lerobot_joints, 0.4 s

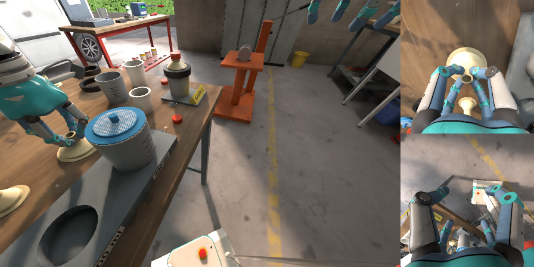R joints 79 97 -74 126 -77 81 88, 349 -383 223, 1 1 -100, -74 67 0, 86, tips 0 -50 123, 50 0 123, 0 50 123, -50 0 123. L joints 75 44 -88 99 -99 71 -19, 438 164 37, 0 0 -100, 0 -100 0, 17, tips 0 15 123, 16 0 122, 0 -16 122, -15 0 123. Torso joints 506. Base. Head -21 46. Camera 151 -29 251, 65 -25 -72, -36 -93 0
{"right_j1.pos": 78.5, "right_j2.pos": 97.0, "right_j3.pos": -74.2, "right_j4.pos": 125.7, "right_j5.pos": -77.3, "right_j6.pos": 81.4, "right_j7.pos": 87.5, "right_grip.pos": 68, "right_thumb_x.pos": 0.0, "right_thumb_y.pos": -49.7, "right_thumb_z.pos": 123.0, "right_index_x.pos": 49.9, "right_index_y.pos": 0.0, "right_index_z.pos": 123.0, "right_middle_x.pos": 0.0, "right_middle_y.pos": 49.9, "right_middle_z.pos": 123.0, "right_ring_x.pos": -49.9, "right_ring_y.pos": 0.0, "right_ring_z.pos": 123.0, "left_j1.pos": 74.9, "left_j2.pos": 44.2, "left_j3.pos": -87.7, "left_j4.pos": 98.9, "left_j5.pos": -98.9, "left_j6.pos": 71.0, "left_j7.pos": -19.0, "left_grip.pos": 14, "left_thumb_x.pos": 0.0, "left_thumb_y.pos": 14.6, "left_thumb_z.pos": 122.6, "left_index_x.pos": 15.8, "left_index_y.pos": 0.0, "left_index_z.pos": 122.4, "left_middle_x.pos": 0.0, "left_middle_y.pos": -16.3, "left_middle_z.pos": 122.5, "left_ring_x.pos": -15.0, "left_ring_y.pos": 0.0, "left_ring_z.pos": 122.9, "t1.pos": 506.5, "forward.pos": 0.0, "left.pos": 0.0, "turn_left.pos": 0.0, "pan.pos": -21.0, "tilt.pos": 46.1}

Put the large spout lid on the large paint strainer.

{"right_j1.pos": 78.5, "right_j2.pos": 97.0, "right_j3.pos": -74.2, "right_j4.pos": 125.7, "right_j5.pos": -77.3, "right_j6.pos": 81.4, "right_j7.pos": 87.5, "right_grip.pos": 69, "right_thumb_x.pos": 0.0, "right_thumb_y.pos": -49.9, "right_thumb_z.pos": 123.0, "right_index_x.pos": 50.6, "right_index_y.pos": 0.0, "right_index_z.pos": 123.0, "right_middle_x.pos": 0.0, "right_middle_y.pos": 50.6, "right_middle_z.pos": 123.0, "right_ring_x.pos": -50.6, "right_ring_y.pos": 0.0, "right_ring_z.pos": 123.0, "left_j1.pos": 75.5, "left_j2.pos": 44.8, "left_j3.pos": -87.3, "left_j4.pos": 99.7, "left_j5.pos": -98.3, "left_j6.pos": 71.5, "left_j7.pos": -18.9, "left_grip.pos": 2, "left_thumb_x.pos": 0.0, "left_thumb_y.pos": 6.3, "left_thumb_z.pos": 118.8, "left_index_x.pos": 3.4, "left_index_y.pos": 0.0, "left_index_z.pos": 116.9, "left_middle_x.pos": 0.0, "left_middle_y.pos": -3.1, "left_middle_z.pos": 116.1, "left_ring_x.pos": -3.0, "left_ring_y.pos": 0.0, "left_ring_z.pos": 116.9, "t1.pos": 506.5, "forward.pos": -0.1, "left.pos": 0.0, "turn_left.pos": 0.0, "pan.pos": -21.0, "tilt.pos": 46.0}
